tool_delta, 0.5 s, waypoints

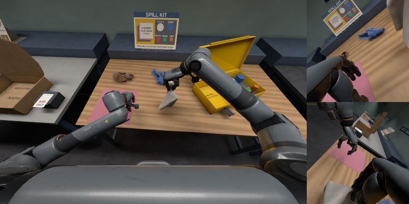R 90 436 400, 0 100 0, -97 0 26, 0, tips 16 28 123, 23 45 123, 6 45 123, -14 43 56. L -139 530 345, 0 100 0, -5 0 -100, 50, tips 17 -14 124, 27 -80 125, 6 -80 124, -13 -41 66. Base. Head 0 55. Camera 661, 0 82 57, 100 0 0

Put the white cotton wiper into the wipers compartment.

R411343446487496560499t502515496i499494497m500494497r500499501 L500500500t500501500i500500500m500499500r500500500 B500500500
